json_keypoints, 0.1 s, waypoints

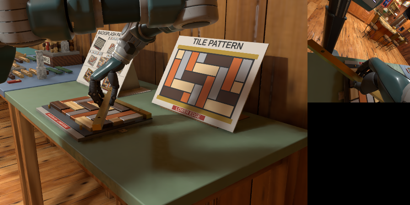R 374 -120 952, 1 -3 -100, -54 84 -4, 17, tips 16 31 124, 21 63 126, 4 63 125, -12 62 122, -27 59 110. Base. Camera -379 -698 1232, 84 46 -29, 47 -88 -2
{"arm": {"points": [372.3, -115.5, 1072.2, 383.9, -134.9, 952.9, 364.0, -104.1, 951.6], "thumb": [16.0, 31.3, 124.5], "index": [21.4, 63.1, 125.9], "middle": [4.0, 62.9, 125.4], "ring": [-12.4, 62.0, 121.9], "little": [-27.5, 59.4, 109.5]}, "base": [0.0, 0.0, 0.000]}

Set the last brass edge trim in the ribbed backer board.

{"arm": {"points": [373.9, -60.8, 1072.7, 384.6, -72.9, 953.3, 370.1, -56.6, 952.4], "thumb": [15.4, 52.5, 117.3], "index": [20.3, 50.9, 121.9], "middle": [4.2, 57.6, 123.5], "ring": [-11.8, 59.3, 121.1], "little": [-27.4, 59.4, 109.5]}, "base": [-0.1, -0.3, 0.000]}
